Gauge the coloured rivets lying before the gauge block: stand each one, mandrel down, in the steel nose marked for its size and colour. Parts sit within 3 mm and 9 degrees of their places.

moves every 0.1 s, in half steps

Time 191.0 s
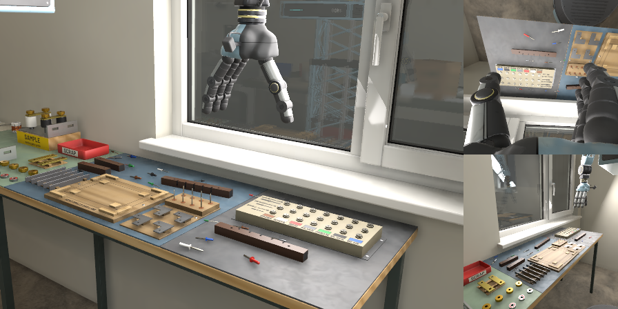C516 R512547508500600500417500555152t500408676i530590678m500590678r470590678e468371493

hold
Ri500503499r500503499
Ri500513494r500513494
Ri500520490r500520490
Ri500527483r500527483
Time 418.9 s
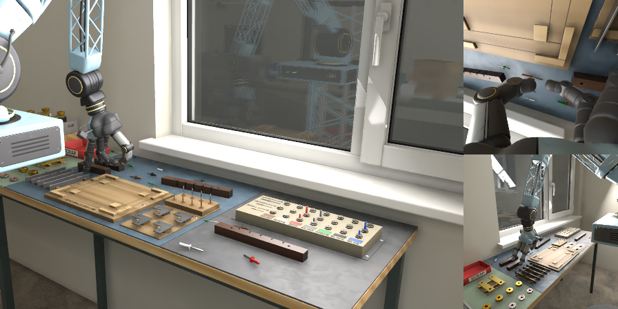C516 R414615616534594502421528555015t500480658i530625657m500518660r470624657e406442574

R497516504
R497512504
R498508502
hold
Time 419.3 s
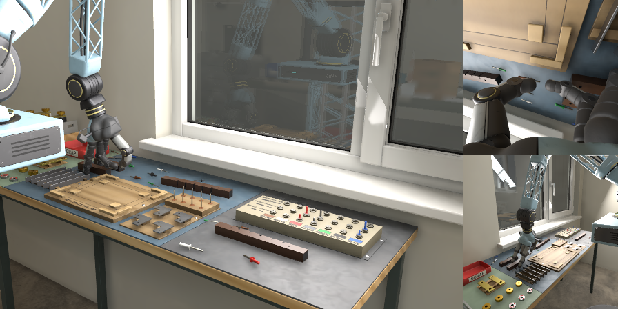C516 R414617616534594502421527555015t500480658i530625657m500518660r470624657e406444575

hold
R500482500
R496466501
R481470513
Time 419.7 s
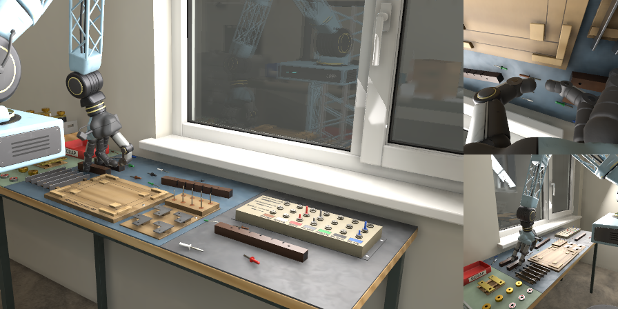C516 R413614616533594502421527555015t500480658i530625657m500518660r470624657e406442573

R469490525
R473510524e497516516
R488516510
R500514500
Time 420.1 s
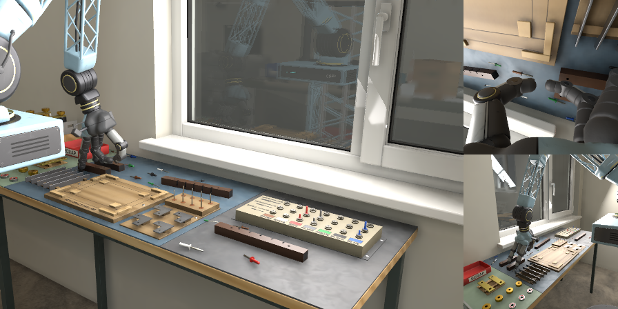C516 R409614620534594501421528555015t500480658i530625657m500518660r470624657e405444575

R498510502
R486506510
R475502514
R468500519
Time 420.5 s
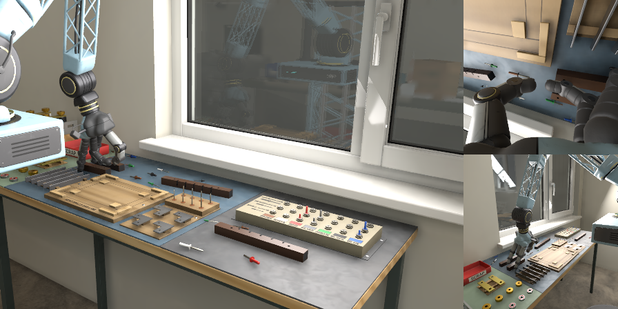C516 R406616621534594502421527555015t500480658i530625657m500518660r470624657e404445577

R468500521
R470500519
R469500517
R468500519
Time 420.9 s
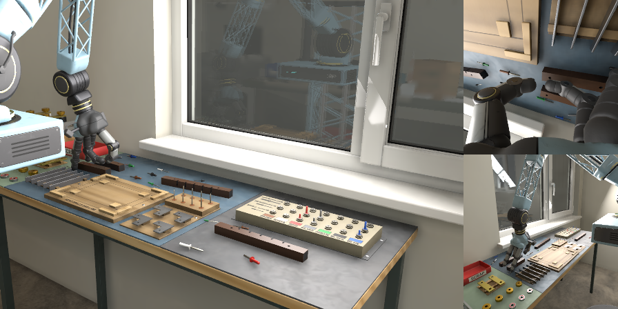C516 R400615625534594502421527555015t500480658i530625657m500518660r470624657e401447579

R468502519
R470502519
R473500517
R482496511
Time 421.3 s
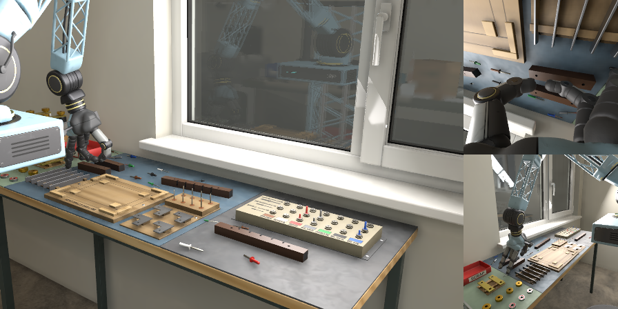C516 R394616629534594502421527555015t500480658i530625657m500518660r470624657e398448581

R493494503
R503486496
R509478494
R517472497
